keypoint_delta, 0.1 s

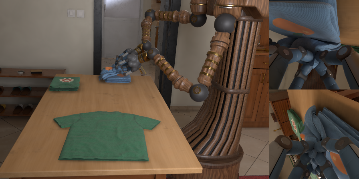R -101 492 1941, -74 49 -46, 67 45 -59, 9, tips 0 -14 174, 13 1 174, -3 14 174, -16 -2 175. L -91 493 1848, -82 49 29, 22 74 -64, 10, tips 0 15 175, 15 0 174, 1 -15 175, -13 0 173. Base. Camera 584, 2 33 94, 100 -5 0

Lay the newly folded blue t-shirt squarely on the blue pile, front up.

R503502501506504495495496505t500513492i480499486m503479486r524502484 L503501499500495507504509494t500486492i479499486m499523485r520500486 B500500500
